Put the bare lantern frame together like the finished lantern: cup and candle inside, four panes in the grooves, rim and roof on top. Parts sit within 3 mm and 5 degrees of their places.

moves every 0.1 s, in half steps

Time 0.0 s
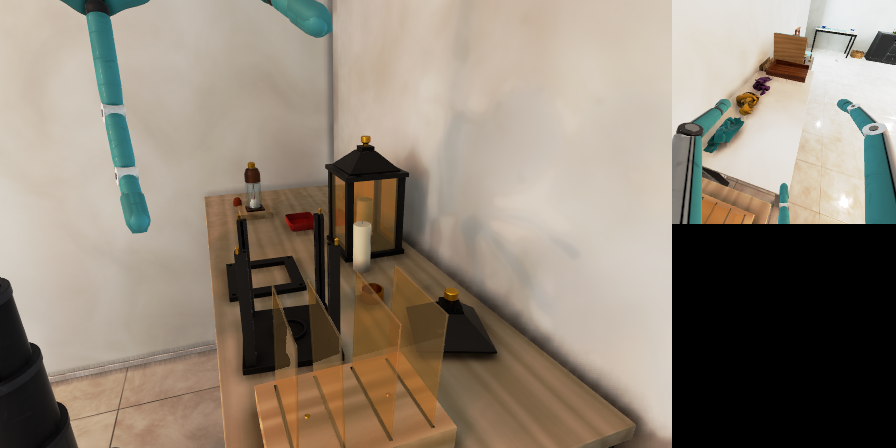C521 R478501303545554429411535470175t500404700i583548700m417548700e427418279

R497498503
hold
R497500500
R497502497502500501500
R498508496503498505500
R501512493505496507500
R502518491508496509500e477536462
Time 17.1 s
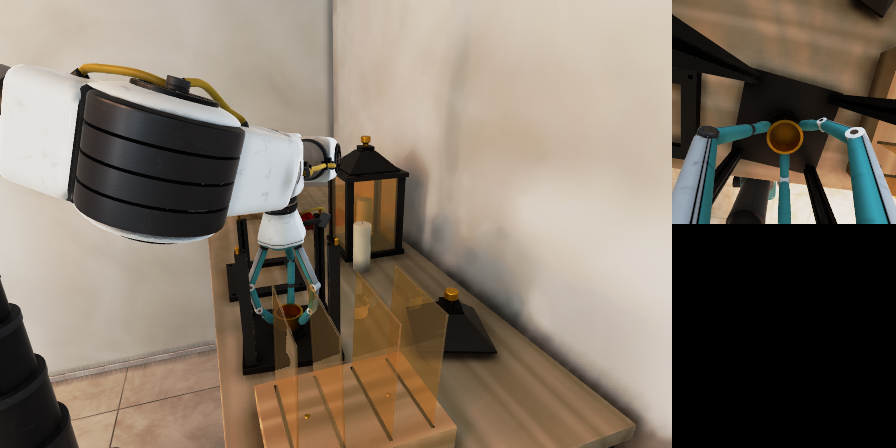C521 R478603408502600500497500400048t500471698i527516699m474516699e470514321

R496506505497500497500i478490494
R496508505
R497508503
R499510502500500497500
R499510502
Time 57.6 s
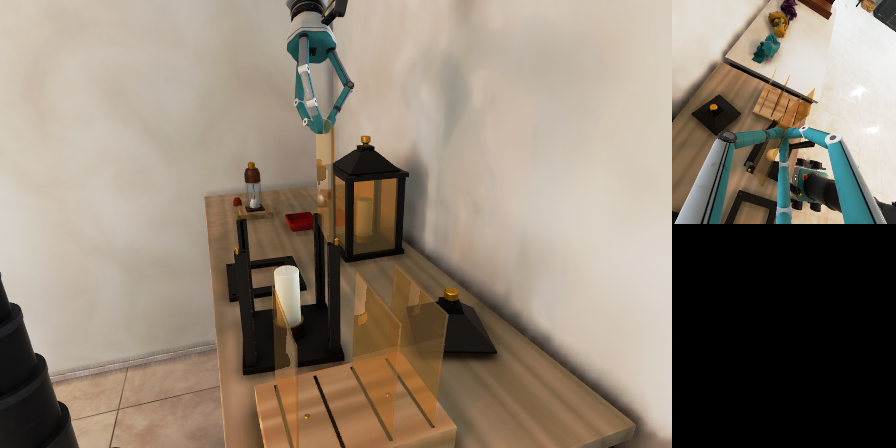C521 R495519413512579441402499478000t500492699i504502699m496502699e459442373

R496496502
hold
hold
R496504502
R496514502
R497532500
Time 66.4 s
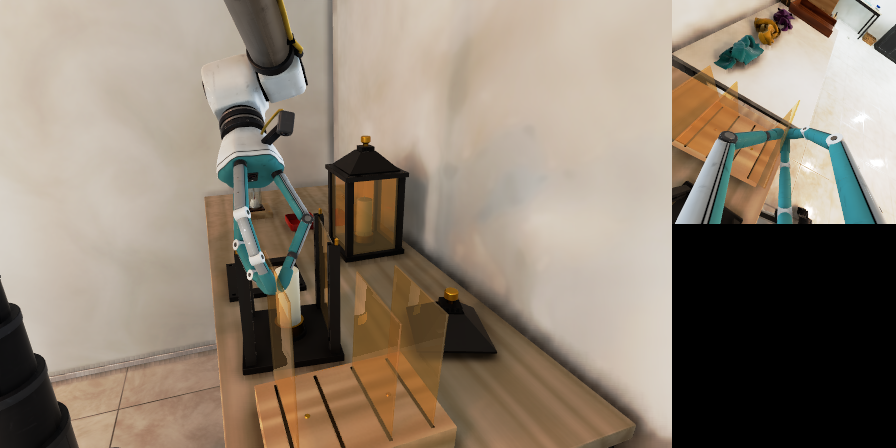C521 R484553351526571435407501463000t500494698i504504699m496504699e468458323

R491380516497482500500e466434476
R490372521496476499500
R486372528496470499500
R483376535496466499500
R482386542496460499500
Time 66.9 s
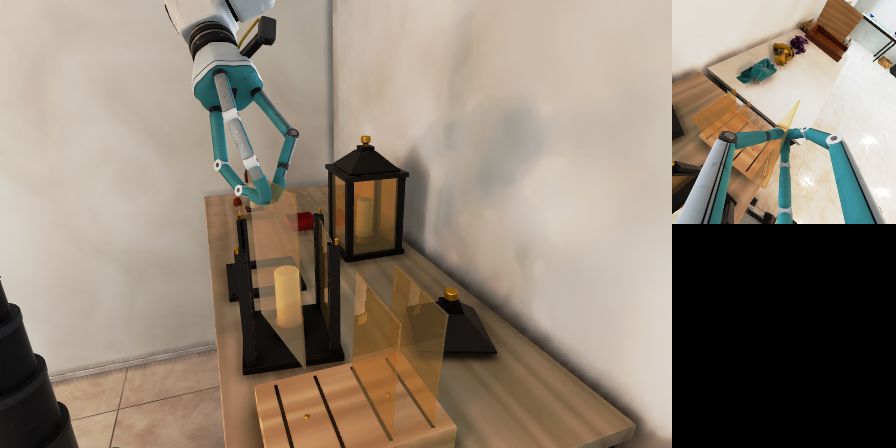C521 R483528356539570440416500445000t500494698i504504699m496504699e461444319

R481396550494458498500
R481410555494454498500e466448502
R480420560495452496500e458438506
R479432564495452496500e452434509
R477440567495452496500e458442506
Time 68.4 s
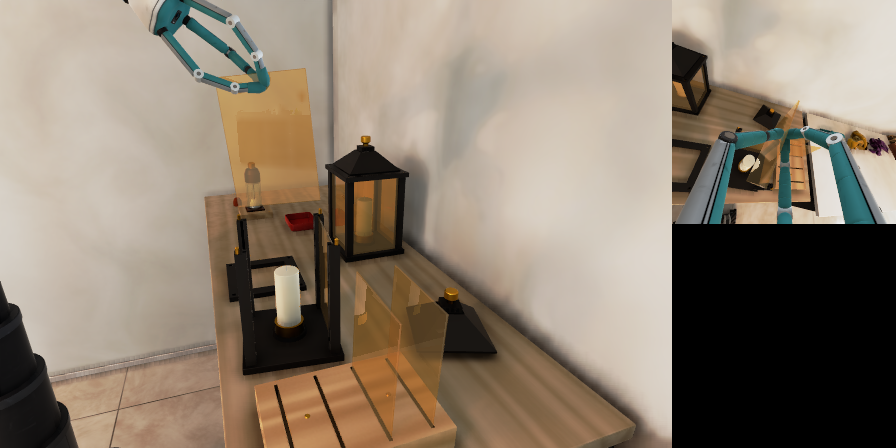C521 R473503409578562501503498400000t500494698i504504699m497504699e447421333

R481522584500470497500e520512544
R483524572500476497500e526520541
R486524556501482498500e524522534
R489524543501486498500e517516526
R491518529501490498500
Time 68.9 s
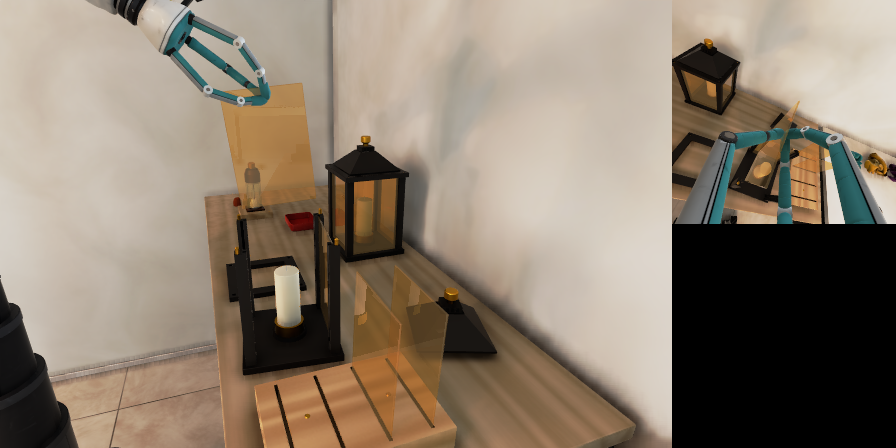C521 R470508423578561513518497402000t500494698i504504699m496504699e450424343

R491512516
R493506508
hold
R496498502
hold
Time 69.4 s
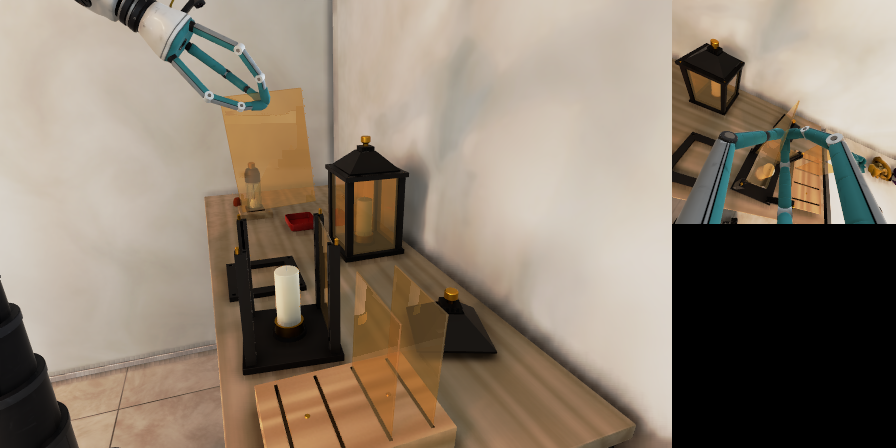C521 R470510424578561515520498402000t500494698i504504699m496504699e451424345

hold
hold
R499498502
R499500502
R499502502500498500500
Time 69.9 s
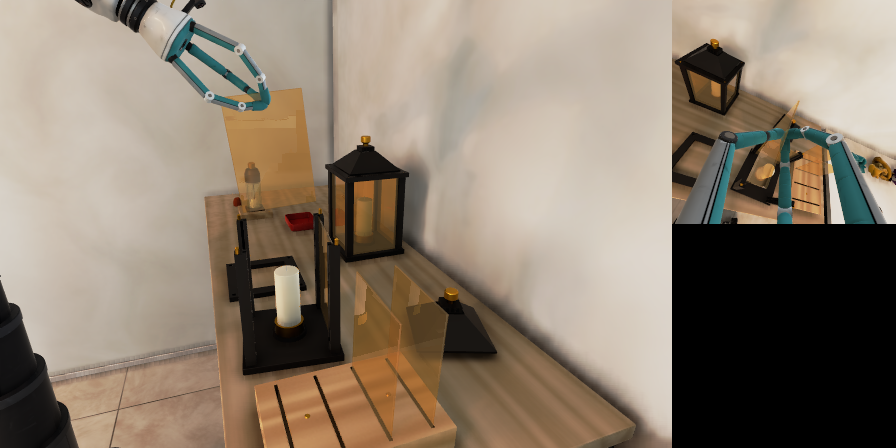C521 R470510424578561515520498402000t500494698i504504699m496504699e451424345

R499504502
R499506502500498497500
R500506503
R500504503500498497500
R497502503
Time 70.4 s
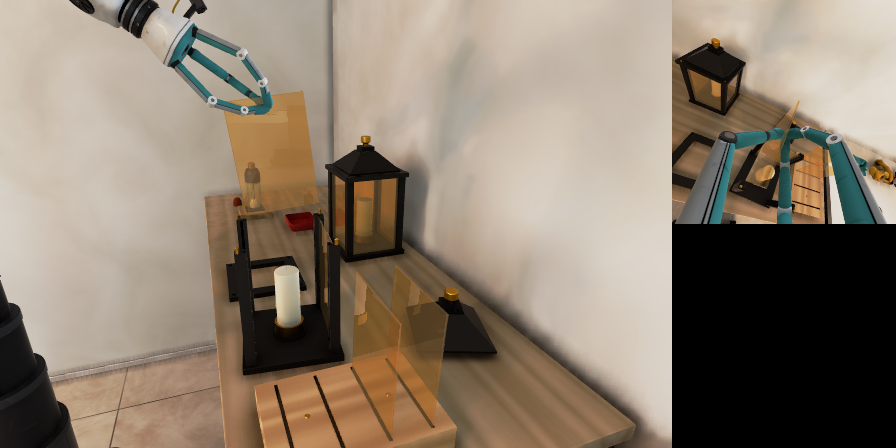C521 R471512425578560516522497402000t500494698i504504699m496504699e452425346

hold
hold
R496498502
hold
hold
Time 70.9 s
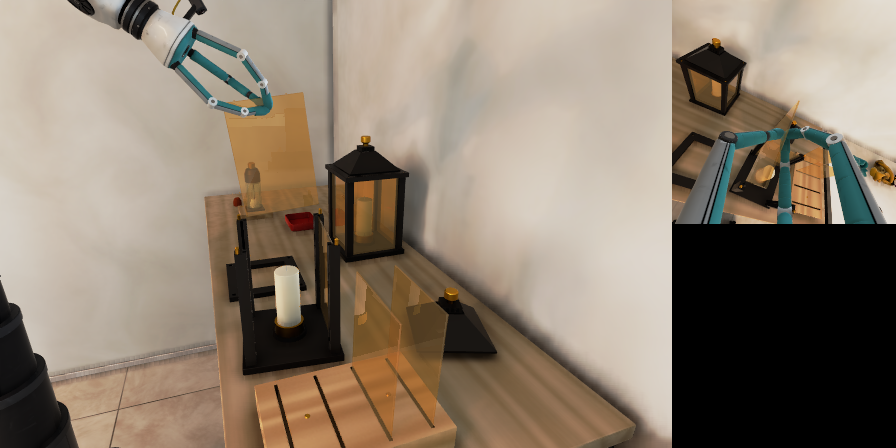C521 R471512425578560516522497402000t500494698i504504699m496504699e452425346

R497498500
hold
R497500500
R496504502503500500500
R496508502
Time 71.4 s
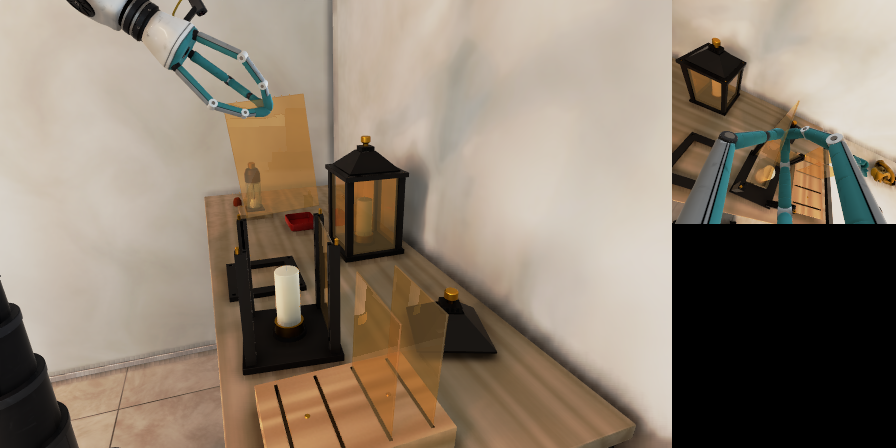C521 R471513425578560516522498402000t500494698i504504699m496504699e452426346

R494510500
R494510500
R494510500
R494508500499502502500
R494508500499502504500
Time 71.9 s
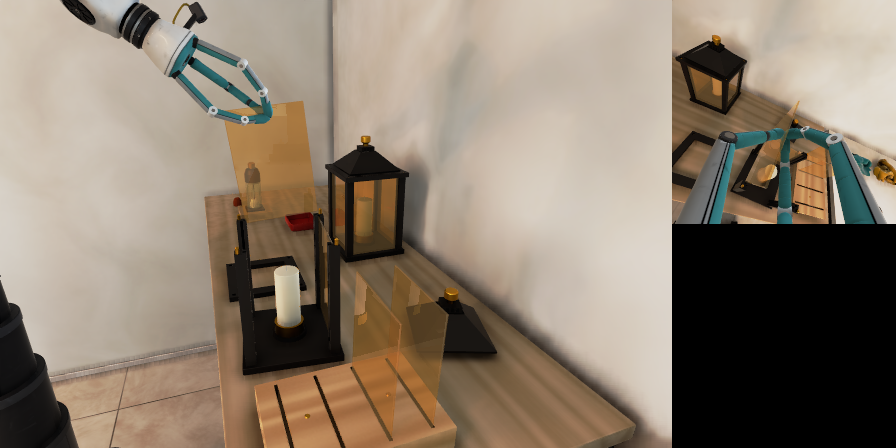C521 R470516425578560516521499402000t500494698i504504699m496504699e453427347

R497506500499500504500
R500506503500500506500
R503504503499500507500
R507504504499500507500
R510504504498500506500
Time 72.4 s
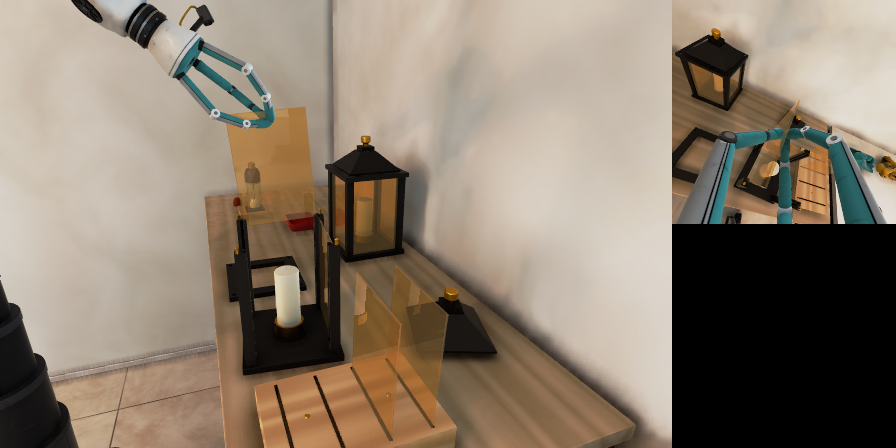C521 R471518425575564516521499402000t500494698i504504699m496504699e455429346

R510504504498500506500
R507504504
R506504502499500504500
R503502503
R503500503
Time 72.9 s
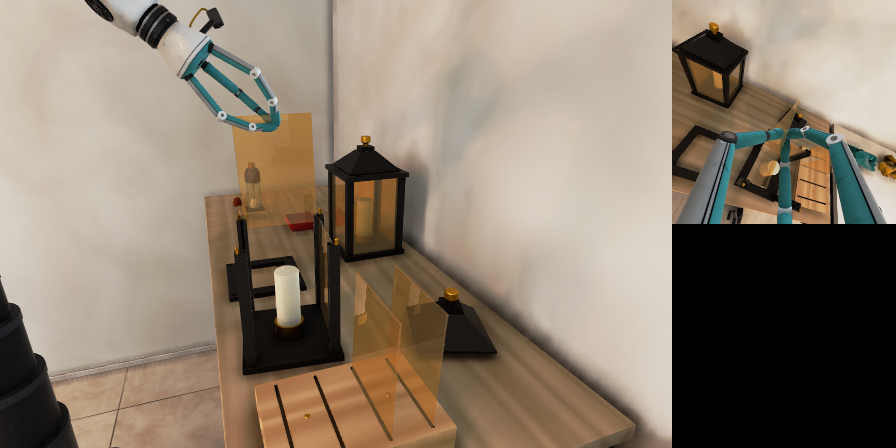C521 R473519425573567515521498402000t500494698i504504699m496504699e456430344

hold
hold
hold
hold
R496506502
R496516502
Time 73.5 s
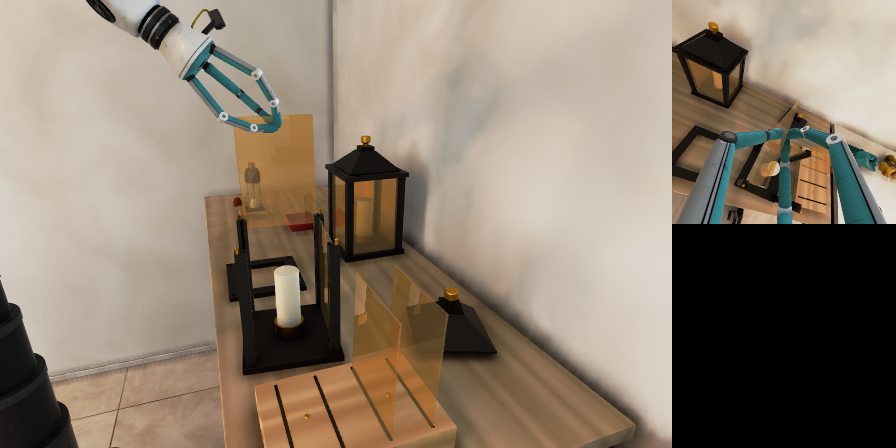C521 R474520425573567515521498402000t500494698i504504699m496504699e456431344

R496534502e512512510
R497550500500500503500e515520516
R499568502499500504500e523532520
R500582503498500509500e530544521
R500592503497500516500e533552510
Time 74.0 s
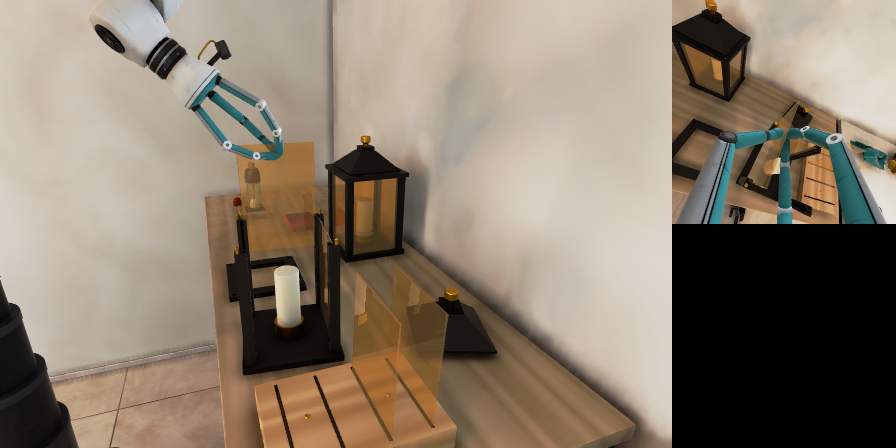C521 R474534426570570514521498402000t500494698i504504699m497504699e460436349

R503594503496500523500e535558499
R504596501494500529500e536562489
R504594501494498532500t500526488e534564482
R503590503494498532500e531566482
R503582503495500530500e527558481
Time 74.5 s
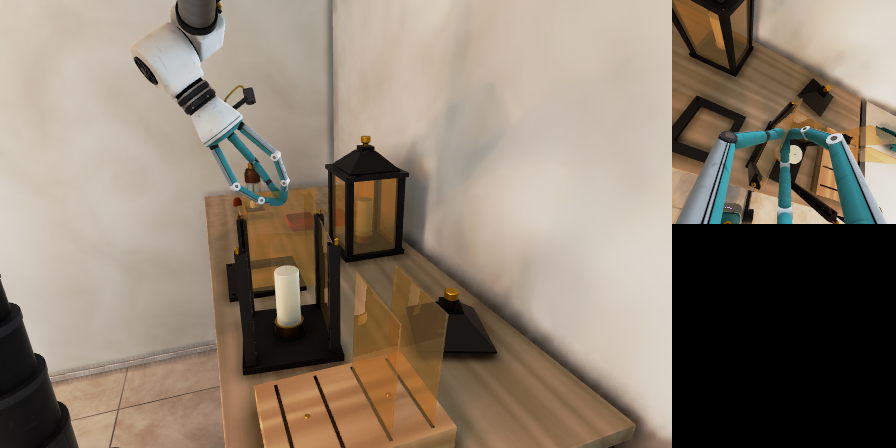C521 R474555426554583511522498402000t500494698i504504699m496504699e467448349

R503570503495500524500
R502556501497500519500
R497540503498498511500
R497526500
R496514502
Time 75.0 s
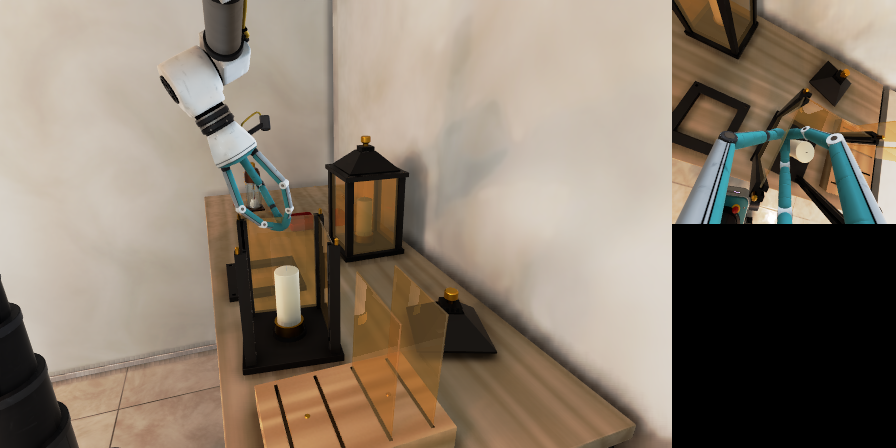C521 R475566426545589509523498403000t500494698i503504699m496504699e470456348

R496508502
hold
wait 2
R498502499499502502500t500513495i484489492m516489492
R500502497t500499500i500500501m500500501
Ri501500500m499500500
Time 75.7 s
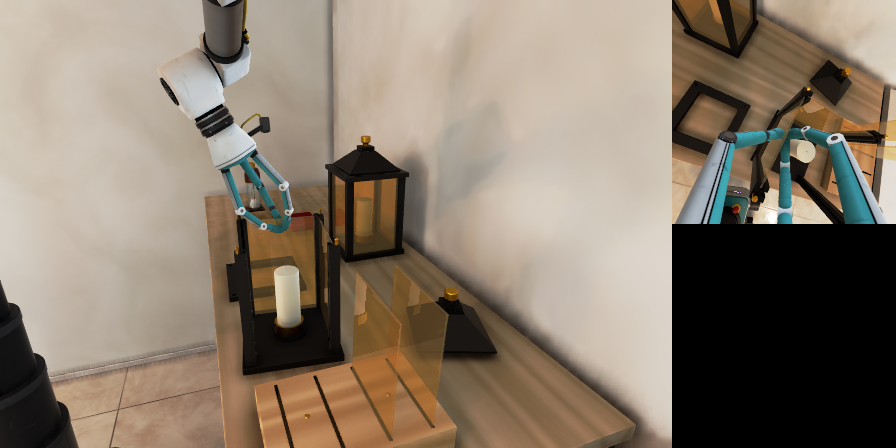C521 R474567426545589509522498402000t500493698i504505699m496505699e471457349

Rt500499500i501501500m499501500
Rt500499500i501500499m499500499
Rt500498499i501501499m498501499
Rt500492500i507503500m492503500
Rt500491501i508503501
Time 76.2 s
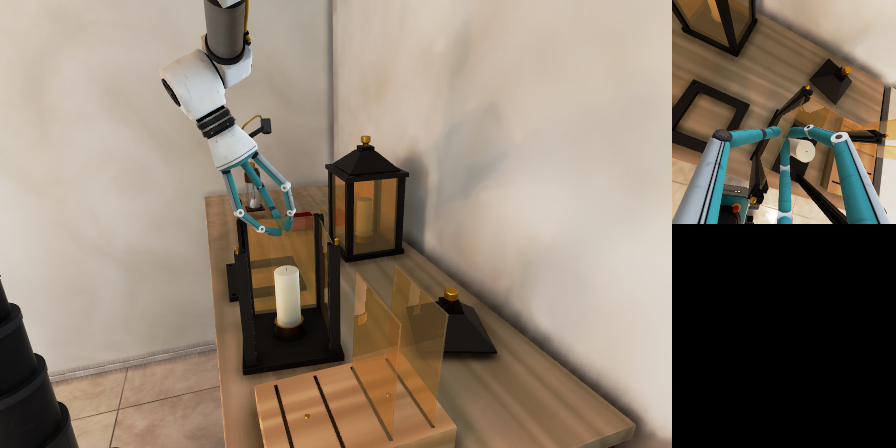C521 R475567425544589508522498402014t500486698i510508699m489508699e471457348

R497496500t500495501
Rt500498500i504501500m497501500
R497492500t500498500i503501500m497501500
R497484500501500498500m497501500
R500468497503504497500
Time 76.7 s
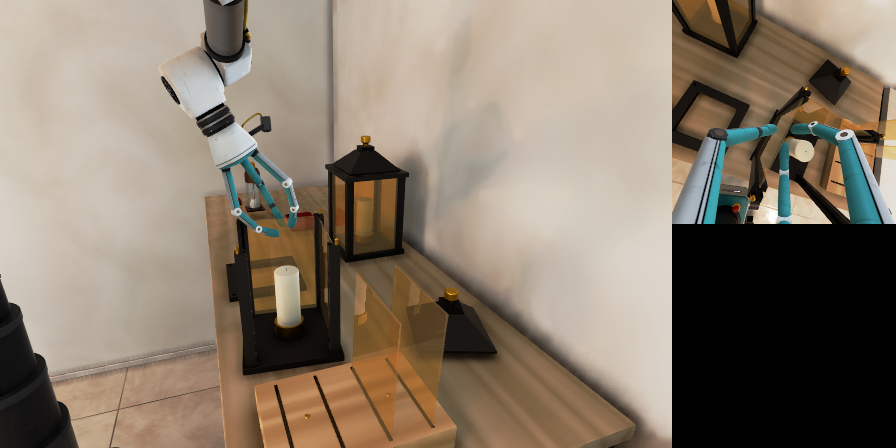C521 R475566425545589509522498402025t500481699i516510699m484510699e471457348

R502450491502508494500
R508432478505516491500
R514418462507524485500e480454459
R524418444511534478500e478454452
R533424431514542475500e478460449
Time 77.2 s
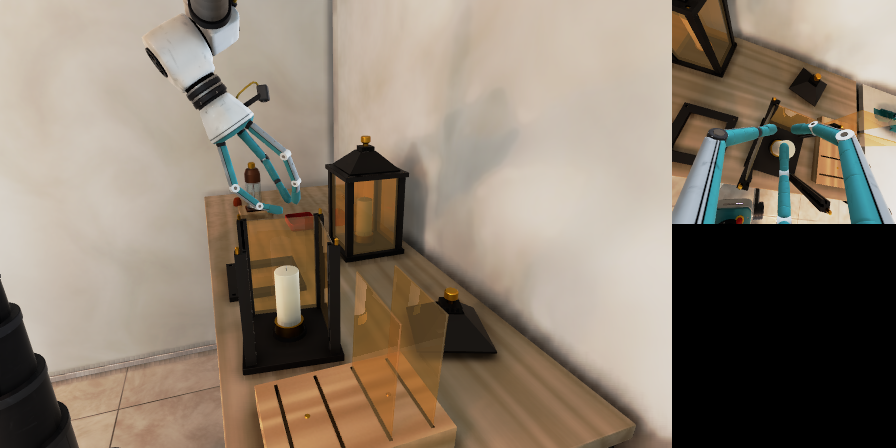C521 R479551418554584506506503400026t500481699i516510699m483510699e468449341

R538438422515548473500e482474450
R544450419518554473500e487484454
R544464419518556476500e491494458
R545474420519560482500e495502464
R545480423516562487500
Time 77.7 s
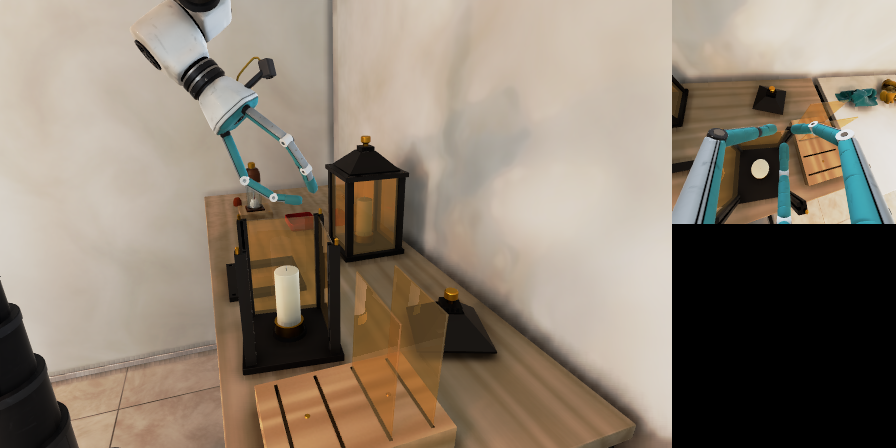C521 R490542400567574492468518407026t500481699i516510699m483510699e465446332

R547484424514564493500
R548490423510564501500
R552496421508564509500
R555502418503562515500
R559510413500560518500e501526462
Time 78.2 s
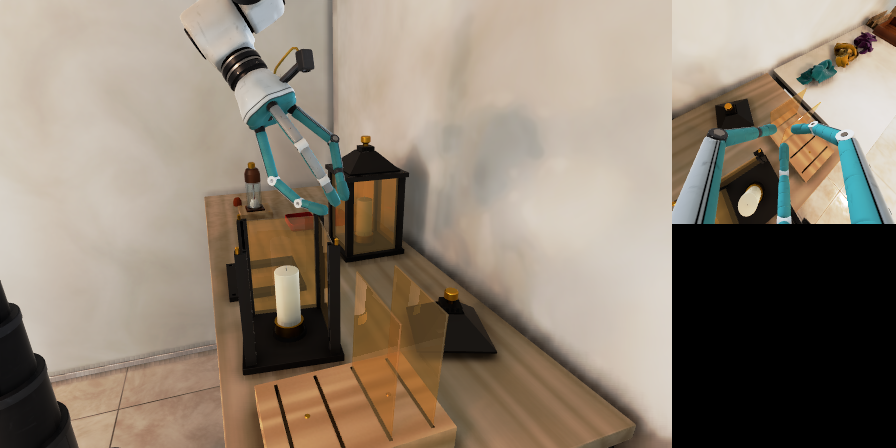C521 R501541381554578468429521432026t500481699i516510699m483510699e465450324

R559522413496556523500
R559536416495552524500
R553550424493546523500
R546560434491538519500
R531558452493528515500
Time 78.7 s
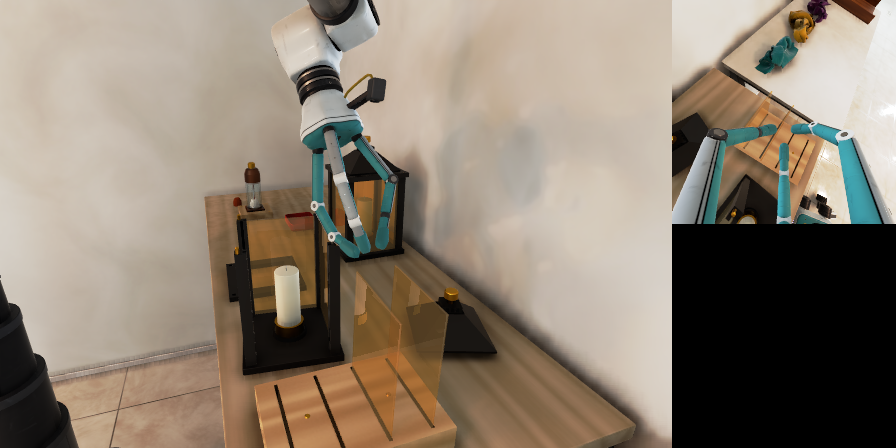C521 R511551364525583450408504461026t500481699i516510699m483510699e468458321

R521552470495518509500
R507536485496510505500
R502522494
hold
R497502500500500500500
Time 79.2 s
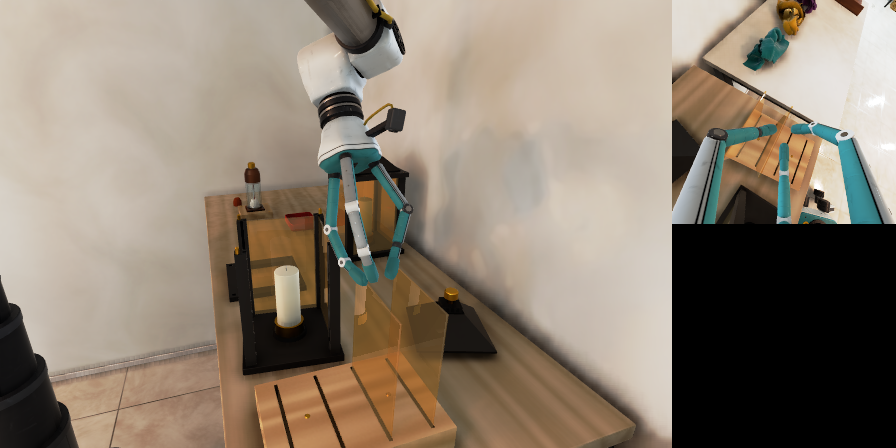C521 R513558360519582446406500467026t500481699i516510699m483510699e470463323

hold
hold
hold
R496502502t500499500
R496510502t500503499i494496498m505497498
R496522502t500501500i498499500m502499500
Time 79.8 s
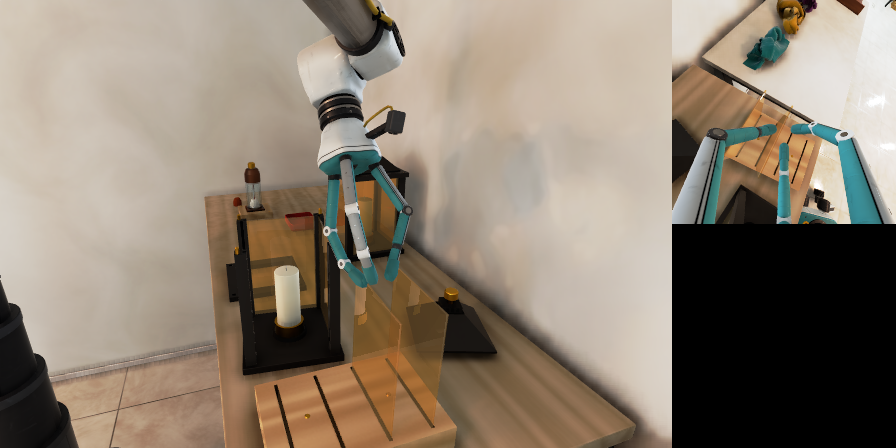C521 R513558360519582446406500467023t500481699i515509699m485509699e470463323

R496530502t500503501i498498501m503498501
R496536502t500503501
R496536502t500501500i498499500m502499500
R497532503498500499500t500508497i489494496m511494496e507528501
R497522503t500501500i500500499m500499500e507532498
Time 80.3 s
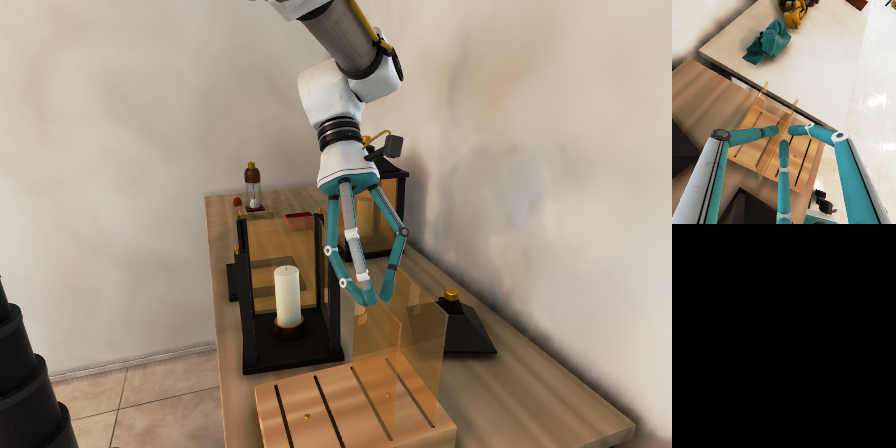C521 R513566361519582446406500467011t500486698i509505699m490506698e471467324

R497514503i503502501m497501501
Rt500499502i501501502m499501502
R497502500t500504501m503498501
R494498500t500505500i496498500m504498500
R493498499t500506500i496497500m505497500
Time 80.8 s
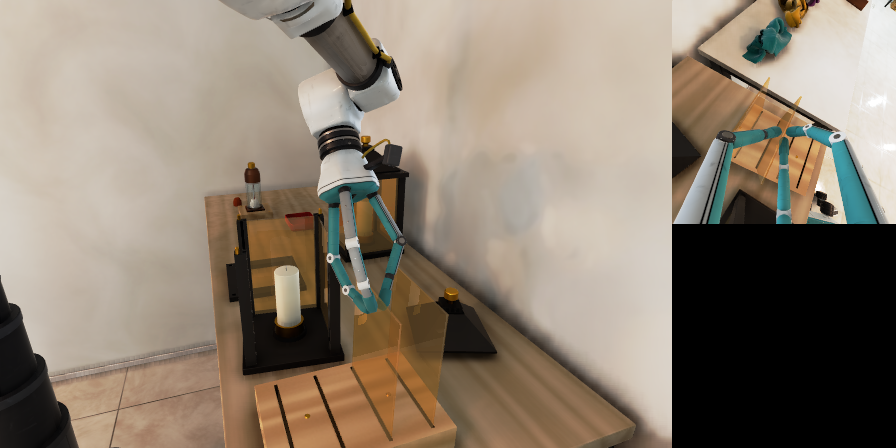C521 R513568361519582446406500467007t500490700i508505699m492505700e472470324

R491496498t500506500i496497500m505497500
Rt500501500i500499500m505497500
Rt500508497i492495497m508494496
Rt500515493i484490492m515490491
Rt500520491i477486488m521486488
Ri479487489
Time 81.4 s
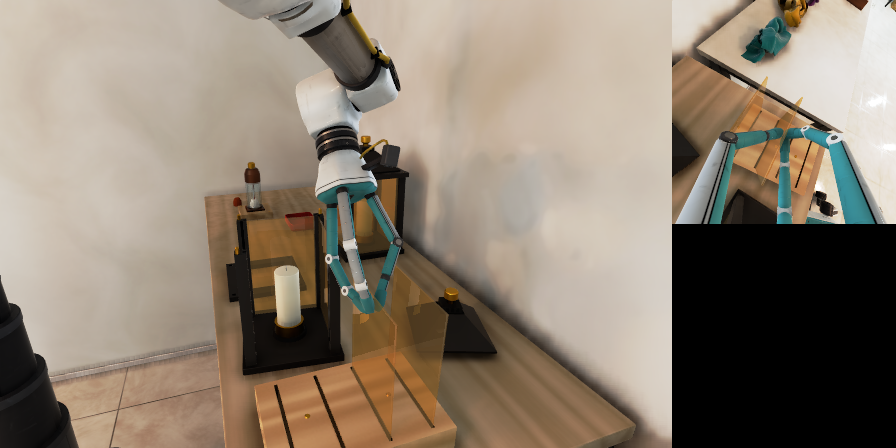C521 R512568360519582446406500467000t500493699i504504699m496504699e472470324

R496496502i480486489m520486489
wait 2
R496492502t500524489i472481484m528481483
R496486502t500526488i470480482m530479482
R496474502m530479481
R496462502500498500500t500526488i470479482
R496446502
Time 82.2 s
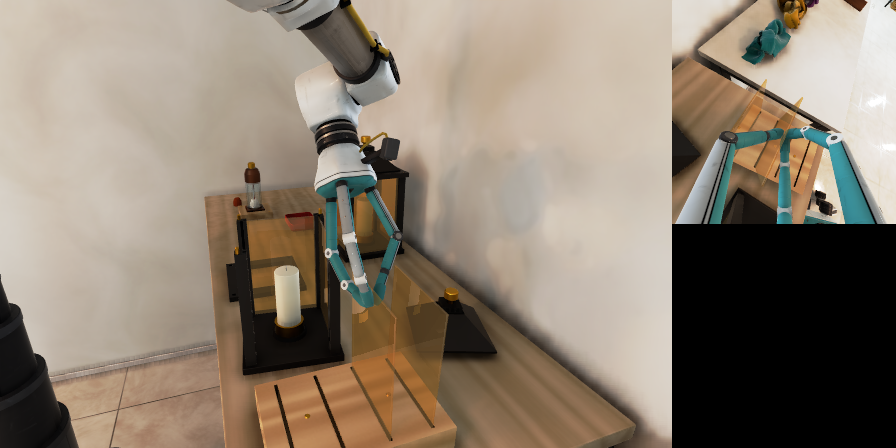C521 R512565360520582446406500466000t500494699i504504699m496504699e471469323

R493430505500494500500
R491414508498490499500
R485404508497486500500i469481482
R480398511497480500500
R477396514497474500500e477452478
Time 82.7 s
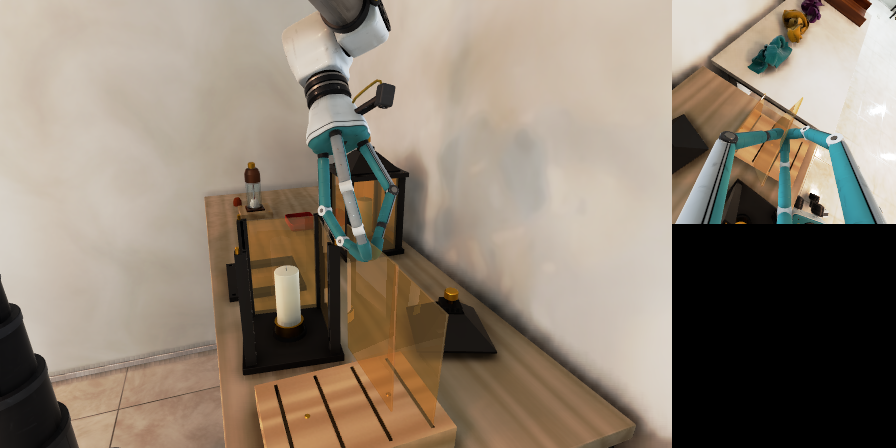C521 R511551361523582447408500460000t500494699i504504699m496504699e468461319

R472398518496468499500e474450478
R467406519496464499500e473452476
R463416521496460499500
R462426523497458497500
R462434523497456497500m530478481
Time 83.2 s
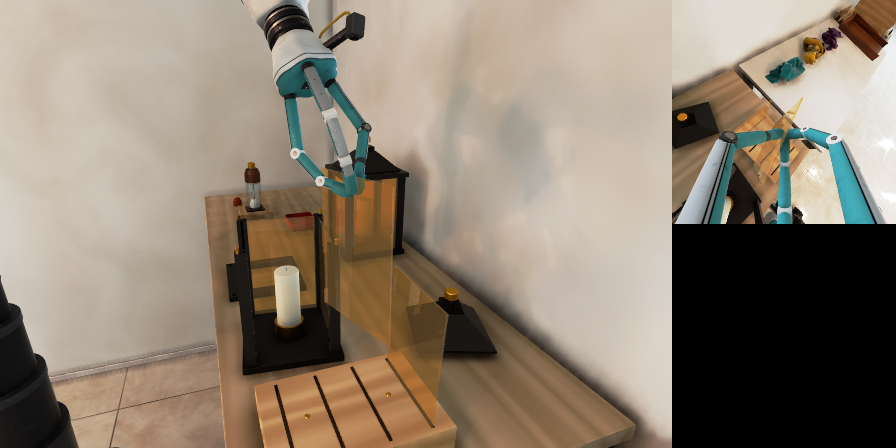C521 R506530366538580454423500436000t500494699i504504699m496504699e463451314

R462442523497454497500
R463448521496454499500
R463450521494454498500
R463452521495456496500
R463454521497456497500
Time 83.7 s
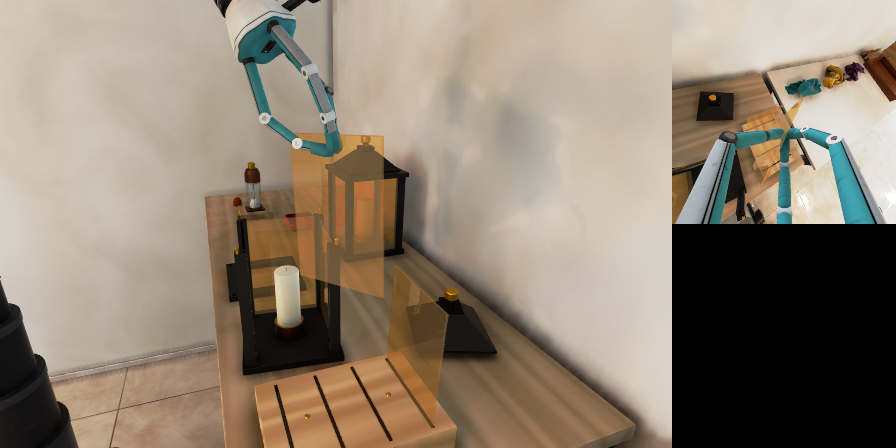C521 R500520370552578466446499416000t500494699i504504699m496504699e458447308

R462456523498454496500e473492455
R461458524497454497500e472494452
R457458526498454496500m529477481e473498455
R454458529498454496500e474502457
R451462532498456496500e477504459
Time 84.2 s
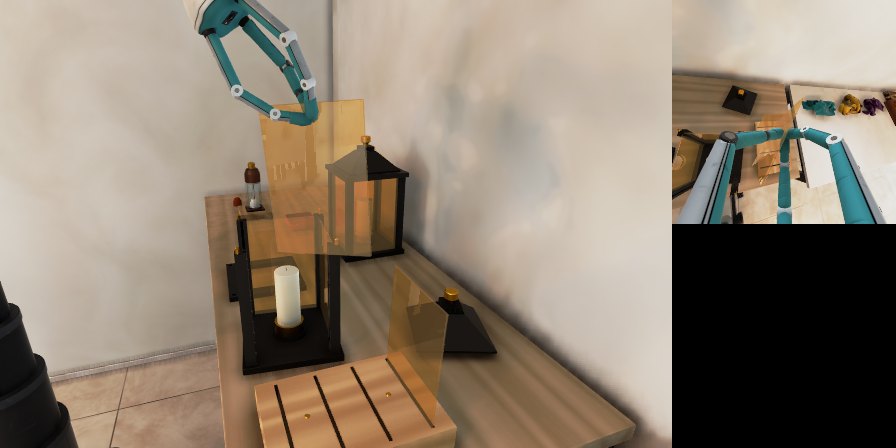C521 R492510377563576486480499402000t500494699i503504699m496503699e453445300

R450468533500456497500e477508462
R449480535500460497500
R451488535500462497500
R454496532500468497500
R460502528498472499500
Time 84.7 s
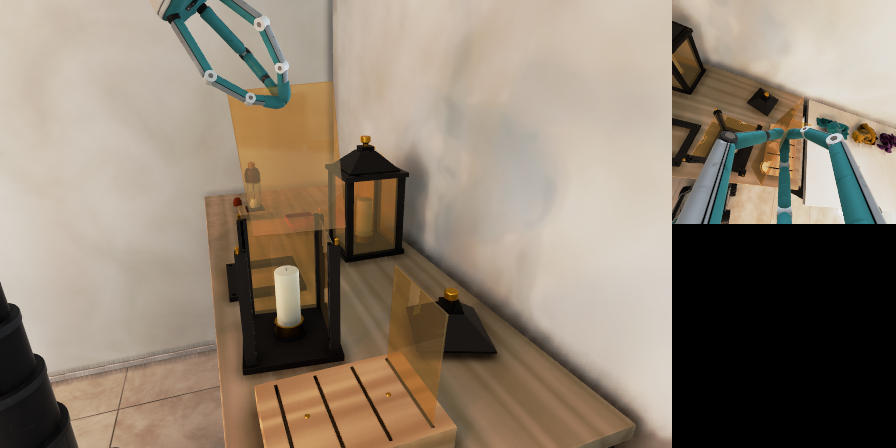C521 R483506385566575505509498400000t500494699i503504699m496503699e450445295

R468508522498478499500
R474512517498484499500
R481512513501490498500
R488510508501494498500
hold
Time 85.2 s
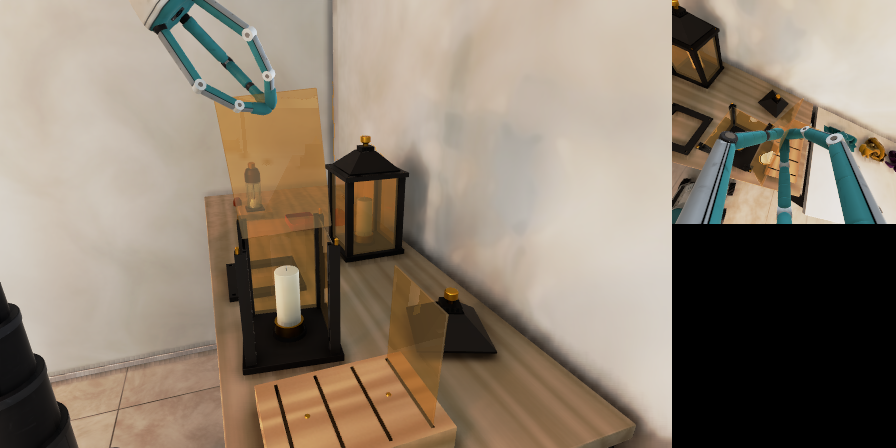C521 R478509389566574512520498402000t500494699i503504699m496503699e450446295

R495500503500498500500
hold
hold
hold
hold
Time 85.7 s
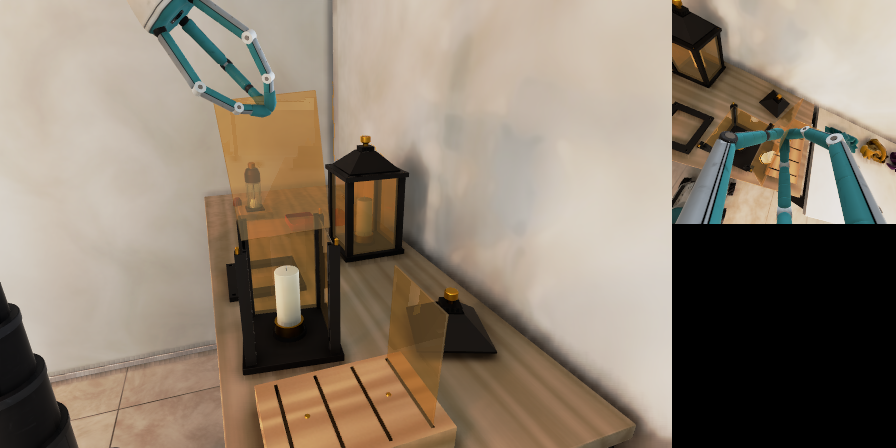C521 R478510389566574513522498402000t500494699i503504699m496503699e450447295

R497498500
hold
R496502502500498497500
R497504503500496497500m529476481
R497506503498496496500
R497508503498496496500
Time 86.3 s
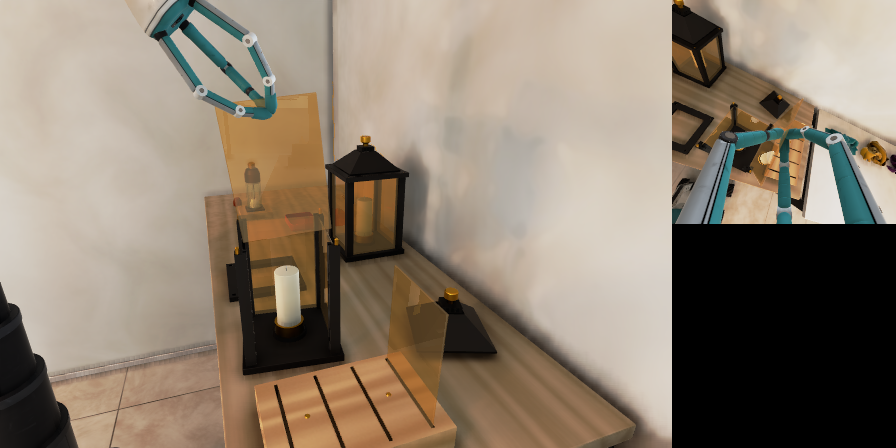C521 R478511389567573514523497403000t500494699i503504699m496503699e451447295

R496510502
R496510502500496497500
R496510502
R496510502500498500500
R496510502
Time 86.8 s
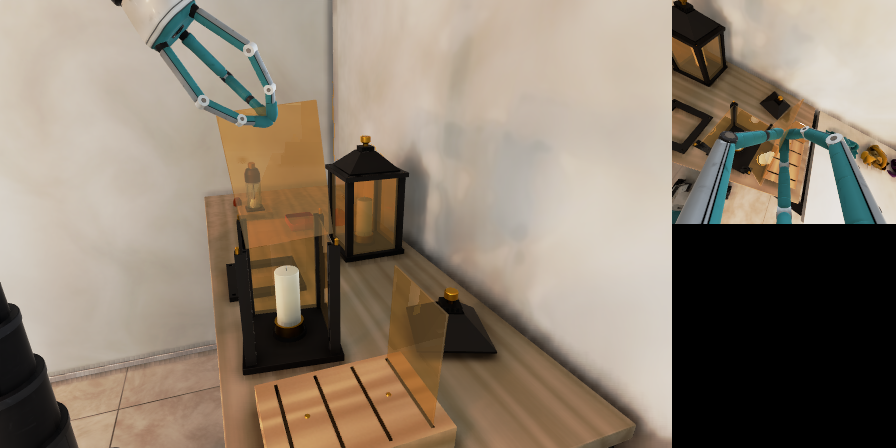C521 R478513389567572515525497403000t500493699i503504699m496503699e451448294

R496510502499500502500e497506492
R494508500499500504500
R496506502499500504500
R499504502499500504500
R503504503498500506500
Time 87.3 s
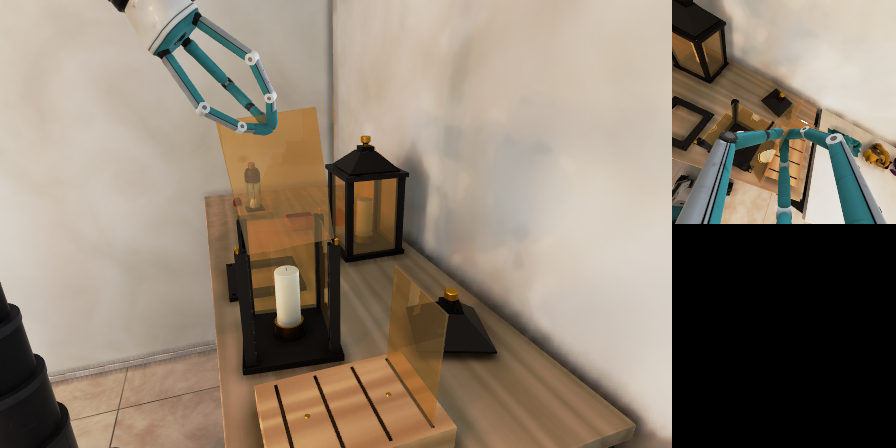C521 R478516389566574515525497403000t500493699i503504698m496503699e451449295

R505502504499500507500
R507502504499500507500
R507502504
R507504504499500504500
R507504504499500504500
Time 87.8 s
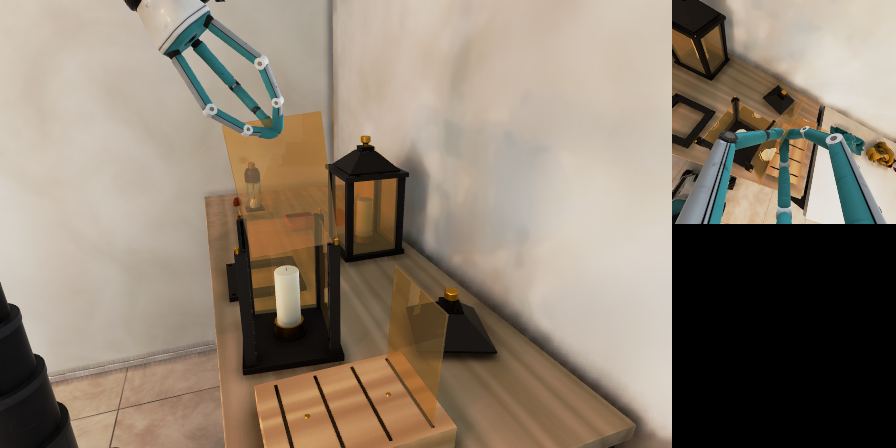C521 R480517390562577514526497403000t500493699i503504698m496503699e452450294

R507506504499500504500
R506506502
R496498502500500500500
hold
R496498502500500500500
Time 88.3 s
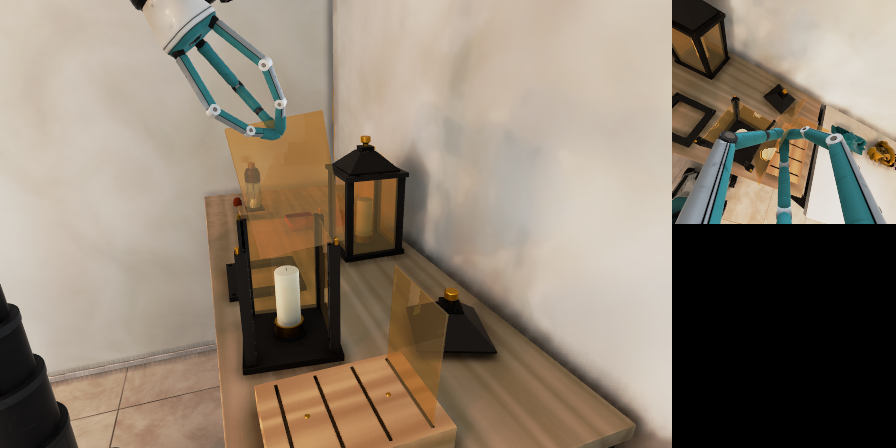C521 R480517390561578514526497403000t500494699i503504698m496503699e452450294

hold
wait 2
R496496502499500502500
R496494502
R496488502
R496480502
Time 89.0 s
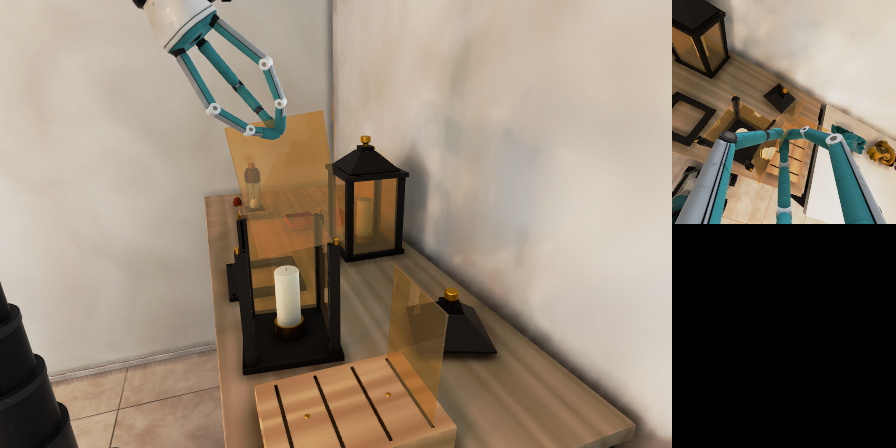C521 R480517390560579513526497403000t500493699i503504698m496503699e452450294

R494474500
R494472500500500500500
R494472500499500502500
R492476501497498503500
R490480499498498506500
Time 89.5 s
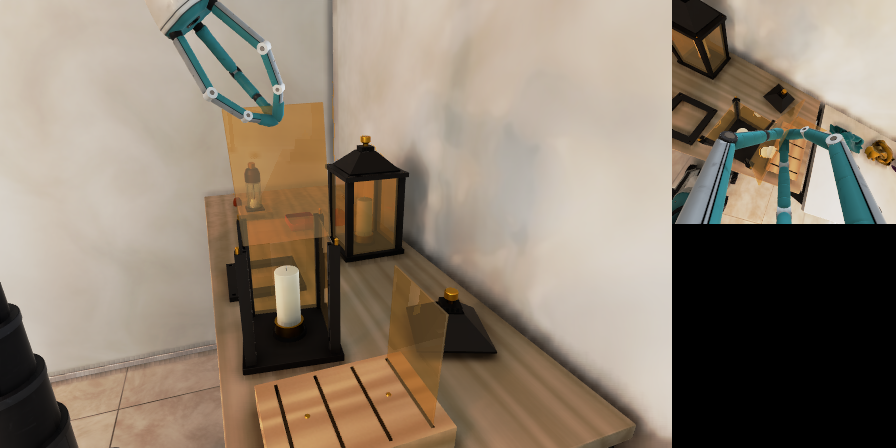C521 R480512390560579513526496403000t500493699i503504698m496503699e451449294

R487486500496496507500
hold
R492494501497498503500
hold
hold
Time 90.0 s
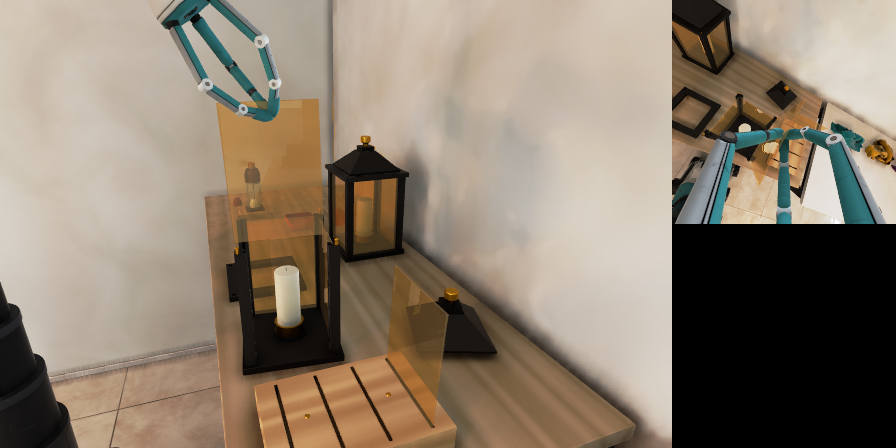C521 R478511389556582512528495404000t500493699i503504698m496503699e451449294

hold
hold
hold
hold
R496498499500500497500
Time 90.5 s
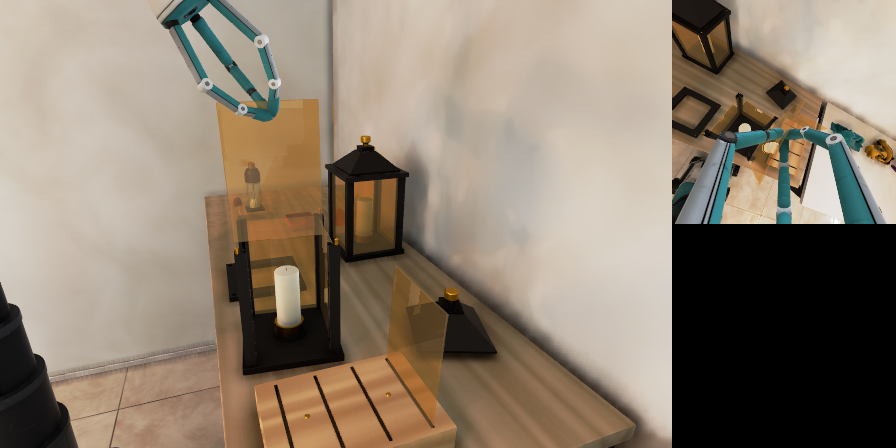C521 R478511389556582512528495404000t500493699i503504698m496503699e451449294

R496498499501498493500
R496498499502498491500
R494498498501498490500
R494500498501498490500
R493502499502498491500
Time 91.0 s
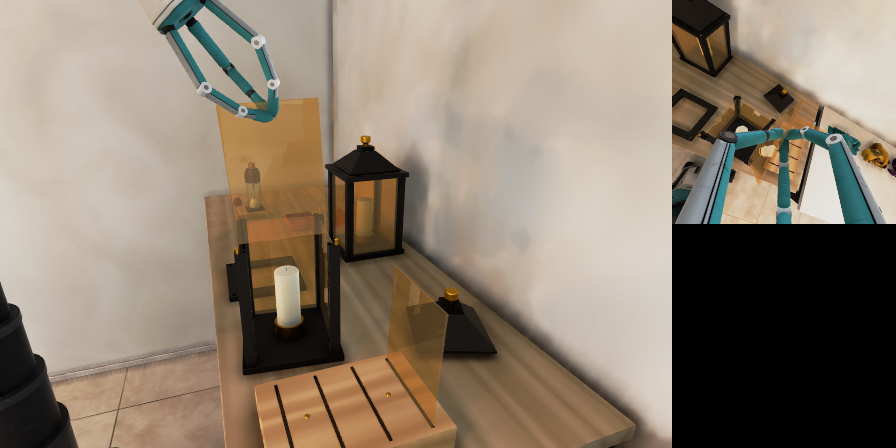C521 R478511389561578514529494404000t500493699i503504698m495503699e450449293

R494504500
R494502500501500496500
hold
hold
hold
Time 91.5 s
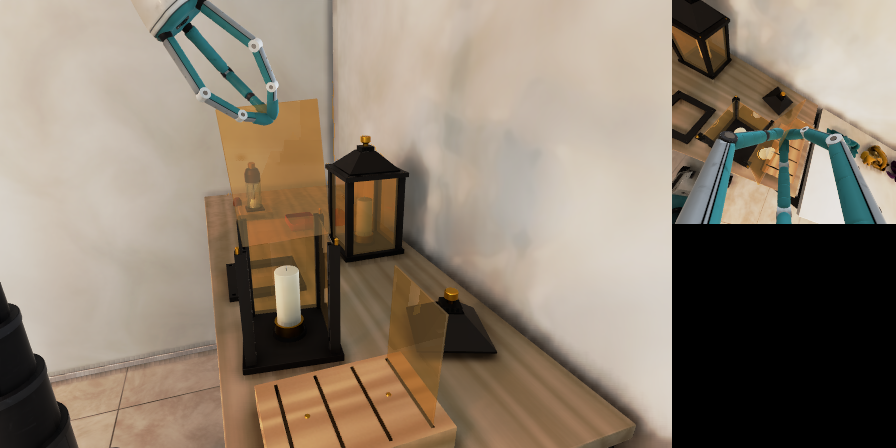C521 R478512389563576515529494404000t500493699i503504698m495503699e450450292

hold
hold
R496498502
hold
Rt501526489m530476480
hold
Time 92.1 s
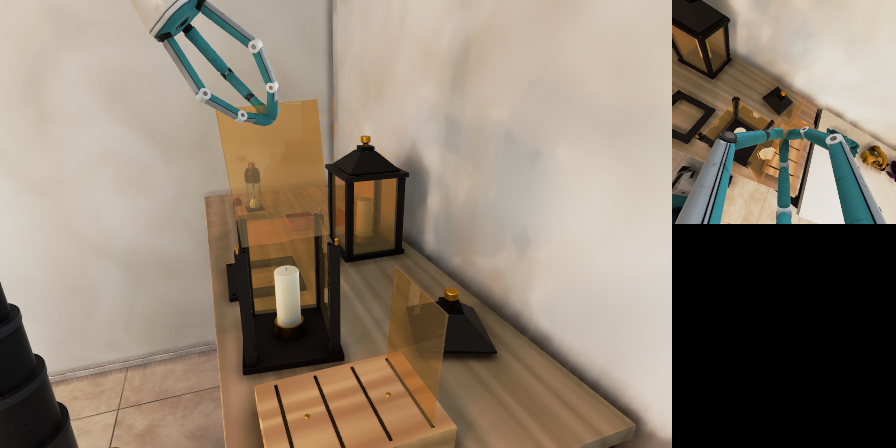C521 R478512389563576514529494404000t500493699i503504698m495502699e450450293

hold
hold
hold
R497498500500498500500
R500498500
